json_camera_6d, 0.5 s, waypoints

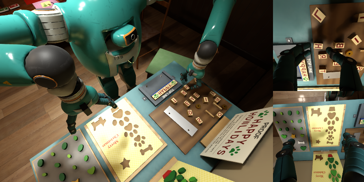R -140 82 424, 3 53 85, 78 -54 31, 126, tips 0 -75 146, 12 74 147, -12 74 147. L 291 -41 723, 3 53 85, 55 70 -45, 40, tips 0 29 146, 12 -28 147, -12 -28 147. Base. Camera 664, -3 -53 -85
{"right": {"position": [-0.140, 0.082, 0.424], "rotation": [-0.628, -0.651, 0.427, 0.778, -0.544, 0.314], "gripper": 0.126, "thumb": [0.000, -0.075, 0.146], "index": [0.012, 0.074, 0.147], "middle": [-0.012, 0.074, 0.147]}, "left": {"position": [0.291, -0.041, 0.723], "rotation": [0.832, -0.483, 0.273, 0.554, 0.698, -0.454], "gripper": 0.040, "thumb": [0.000, 0.029, 0.146], "index": [0.012, -0.028, 0.147], "middle": [-0.012, -0.028, 0.147]}, "base": [0.000, 0.000, 0.000]}

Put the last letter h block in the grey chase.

{"right": {"position": [-0.140, 0.082, 0.424], "rotation": [-0.627, -0.651, 0.427, 0.778, -0.544, 0.314], "gripper": 0.126, "thumb": [0.000, -0.075, 0.146], "index": [0.012, 0.074, 0.147], "middle": [-0.012, 0.074, 0.147]}, "left": {"position": [0.290, -0.035, 0.732], "rotation": [0.852, -0.457, 0.256, 0.523, 0.715, -0.463], "gripper": 0.040, "thumb": [0.000, 0.029, 0.146], "index": [0.012, -0.028, 0.147], "middle": [-0.012, -0.028, 0.147]}, "base": [0.000, 0.000, 0.000]}
